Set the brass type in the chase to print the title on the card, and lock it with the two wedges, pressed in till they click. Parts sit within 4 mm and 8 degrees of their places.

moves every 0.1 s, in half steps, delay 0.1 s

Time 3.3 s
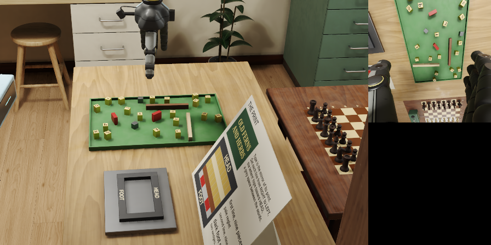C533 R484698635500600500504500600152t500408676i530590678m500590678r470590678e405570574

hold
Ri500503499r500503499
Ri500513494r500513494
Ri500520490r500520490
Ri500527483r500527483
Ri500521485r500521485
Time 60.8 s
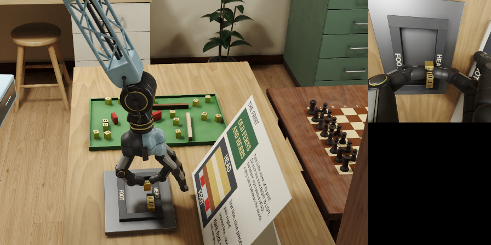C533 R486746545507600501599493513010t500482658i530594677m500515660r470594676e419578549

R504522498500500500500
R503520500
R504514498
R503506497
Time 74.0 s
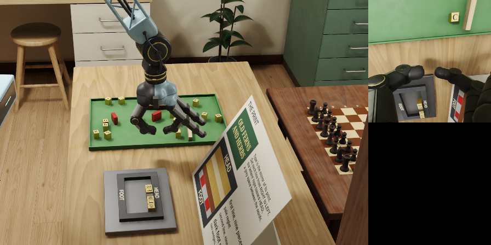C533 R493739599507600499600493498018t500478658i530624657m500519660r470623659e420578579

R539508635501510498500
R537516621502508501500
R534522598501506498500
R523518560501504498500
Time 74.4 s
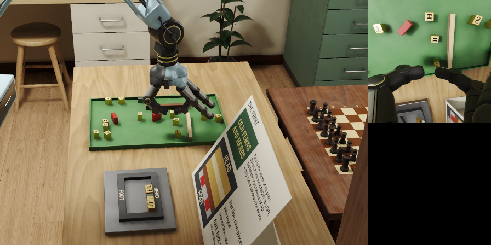C533 R500741627506600499599494491018t500478658i530624657m500519660r470623659e425586595

R509510530
R504502508
R502500501
hold
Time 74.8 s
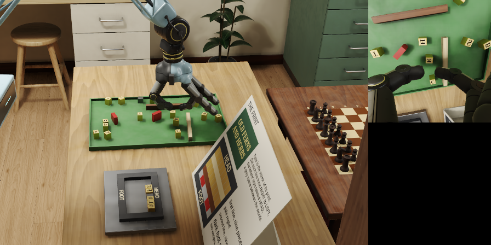C533 R503744636507600499599493489018t500478658i530624657m500519660r470623659e428590601

hold
hold
R501510498500502500500
R503522500
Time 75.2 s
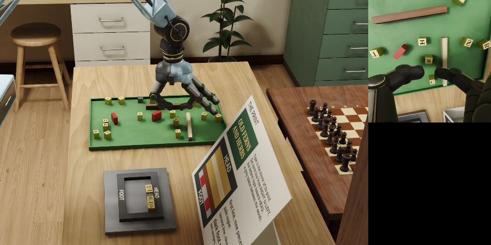C533 R503744636507600499599493489018t500478658i530624657m500519660r470623659e428590601

R503532500500502500500
R503534500
R500532500
R500526500500502500500
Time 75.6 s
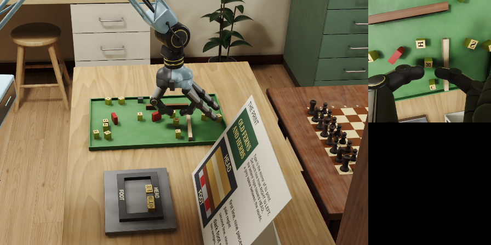C533 R504750636507600499599493487018t500478658i530624657m500519660r470623659e431593603

R500518500
R500510500
R500504500
hold
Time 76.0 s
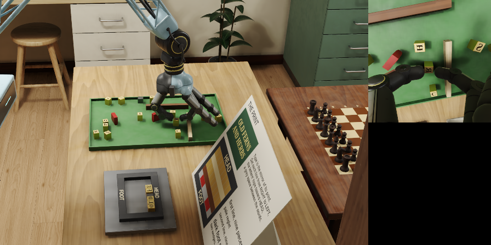C533 R504754636507600499599493487018t500478658i530624657m500519660r470623659e433596604

hold
Rt500504500m500496500r500502498
Rt500505500m500495500
Rt500505500m500495500
Rt500501500m500498500
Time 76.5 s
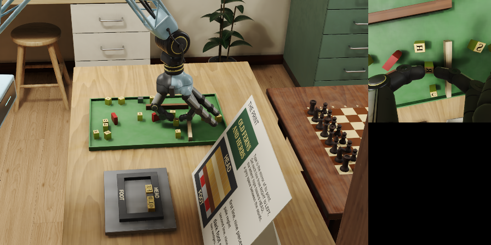C533 R504754636507600499599493487013t500481658i530624657m500517660r470622659e433596604

Rt500500499m500497498r500502498
Rt500501498i500497503m500495497r500499501
Ri500494505r500497502
R500498500t500503499i500493506m500495498r500496503
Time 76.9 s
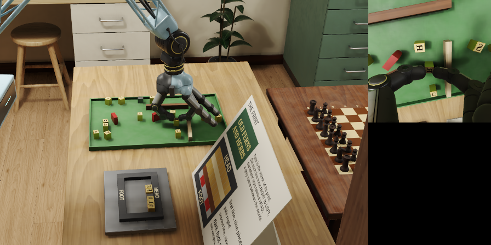C533 R504754636507600499599493487011t500481658i530624658m500515660r470621660e433596604

R500494500t500503499i500494505r500496503
R500488500t500504498i500493505m500494497r500492506
R498476499t500505498i500494504m500493497r500492506
R498462499i500493505r500492505
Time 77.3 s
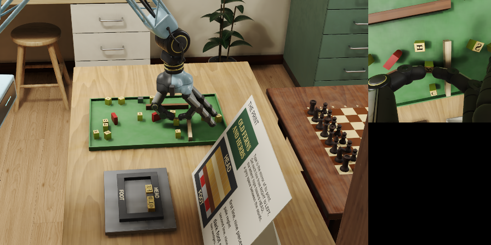C533 R504753636507600499599493487010t500481658i530616665m500515660r470616664e432595604

R497452495i500492505m500492497r500492505
R495448488500498500500t500505497i500492505r500492505
R481456466500496500500i500494504m500492496r500492505
R461470434500494500500i500494503
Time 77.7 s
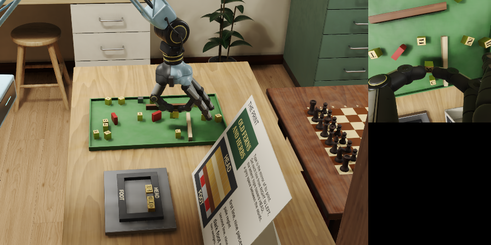C533 R503744635507600499599493487010t500481658i530606671m500515661r470605671e428590601

R447486404500492500500
R443494383500490500500
R446498373500488503500i500496502
R453500368500488503500
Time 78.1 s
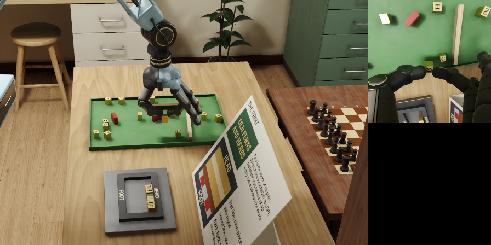C533 R494740617508600500599492493010t500481658i530600674m500515661r470600675e420581589

R460500369499488502500
R469500371499490502500
R477500370499490502500
R485504364499490502500e492492450
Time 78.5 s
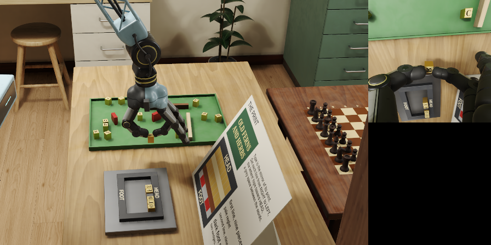C533 R485740589508600500600492502010t500481658i530597676m500515661r470600675e416575573

R491510366500490500500e501498462
R497516381500490500500
R502518403499492502500
R504514439
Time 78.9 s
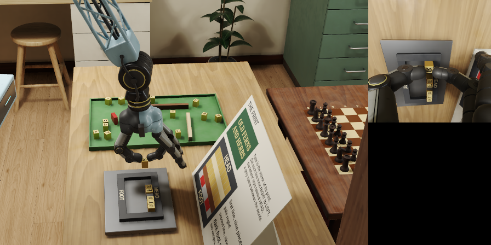C533 R483742561507600502599493510010t500481658i530597676m500515661r470600675e416575562

R502508473497498500500
hold
hold
hold
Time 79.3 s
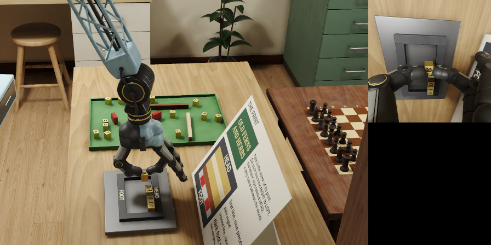C533 R483744553507600501599493512010t500481658i530597676m500515661r470600675e418576557

R507506501
R513516500
R513522500
R506526499
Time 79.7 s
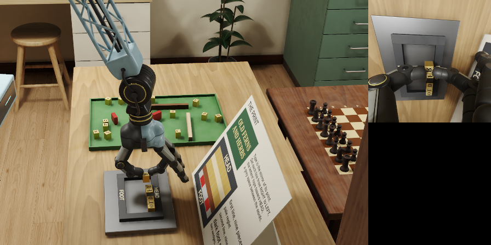C533 R485745553507600501599493512010t500481658i530597676m500515661r470600675e420578557

R503522500
R504518498
R503514497
R503508497
